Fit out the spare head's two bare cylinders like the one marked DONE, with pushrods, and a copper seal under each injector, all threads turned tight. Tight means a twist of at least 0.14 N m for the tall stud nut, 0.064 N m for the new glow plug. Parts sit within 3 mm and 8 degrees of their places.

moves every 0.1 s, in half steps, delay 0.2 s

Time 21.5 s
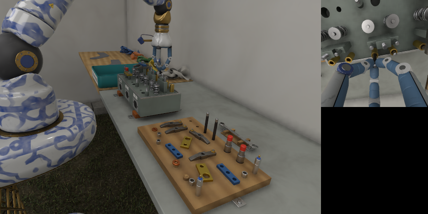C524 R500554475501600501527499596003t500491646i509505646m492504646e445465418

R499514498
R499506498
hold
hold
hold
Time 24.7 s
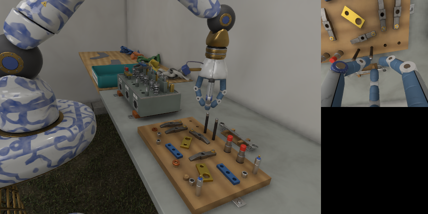C524 R540564399500600501526499597020t500483646i516509647m484509647e467465390

hold
R500502500
R497510499498500501500
R499522498
R500524500
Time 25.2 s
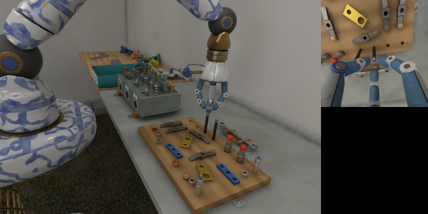C524 R540565398501600501526499597020t500483646i516509647m484509647e467466390

R500518500
R500510500
R500506500
hold
hold
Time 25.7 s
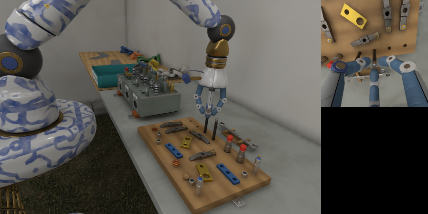C524 R540570398500600500526500597020t500483646i516509647m484509647e469468391

R500500500
hold
Rt500502500i498499500m503498500
Rt500505500i496497500m505497500
hold
Rt500505500i496497500m505497499
Rt500505500i495498500m505497499
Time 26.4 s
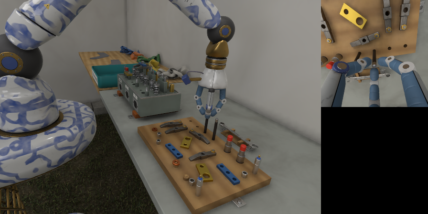C524 R540570398500600500526500597014t500485646i514508647m487507647e469468391

Ri495498500m505497500
Rt500501500i499500500m501500500
Rt500504497i494497496m506497496
Rt500508496i489494493m511494493
Rt500510494i486492491m514492491
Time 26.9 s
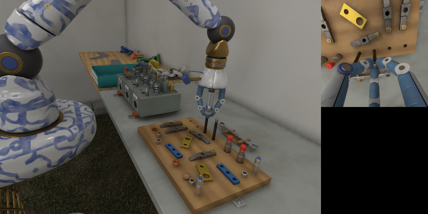C524 R540570398500600500526500597006t500489647i510506648m491505647e469468391

hold
hold
R500474500e489490506
R498446501
R491424514500498500500
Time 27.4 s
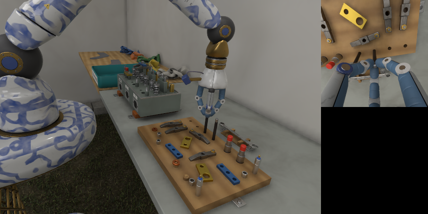C524 R540570398500600500526500597004t500491646i509505646m492504646e469468391

R483416529500494500500
R473424552500492500500
R464438569498490501500
R457454581498488501500
R455464587500488500500
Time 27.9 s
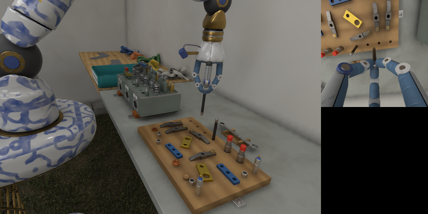C524 R536551406501600500521500598004t500491646i509505646m492504646e461461392

R453470588501488502500
R453472588501488502500
R453472588500490500500
R453472588500490500500
R453472588501488502500
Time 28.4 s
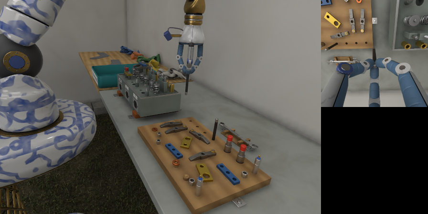C524 R524542429501600500511500599004t500491646i509505646m492504646e452457397

R453472588501488502500
R453480588500488500500
R456490584500490500500e484512535
R467506562500492500500
R481520537
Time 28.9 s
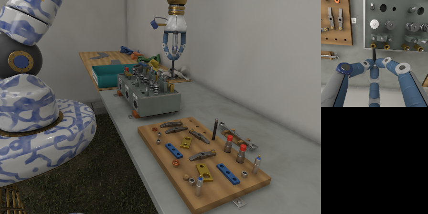C524 R511535452501600499500501600004t500491646i509505646m492504646e447457403

R492518515
hold
hold
hold
R500498500
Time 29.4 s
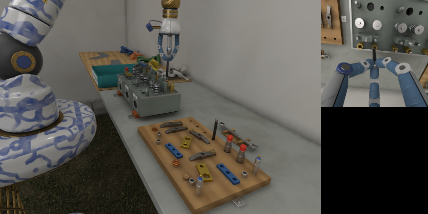C524 R507538459501600499498501600004t500491646i509505646m492504646e446459408

hold
hold
R500498500
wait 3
R501508497505500502500
R502516495509500500500
R502520495
